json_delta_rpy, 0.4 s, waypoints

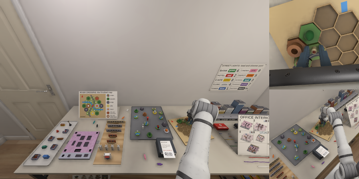R 635 -401 38, 0 0 -100, -100 -5 0, 22. Base. Camera 15 150 770, 87 0 -50, 0 -100 0

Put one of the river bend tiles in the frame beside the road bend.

{"arm": {"position": {"x": -5.7, "y": 32.2, "z": 63.3}, "rotation": {"roll": -0.1, "pitch": -0.1, "yaw": 3.3}, "grip": 0.23}}
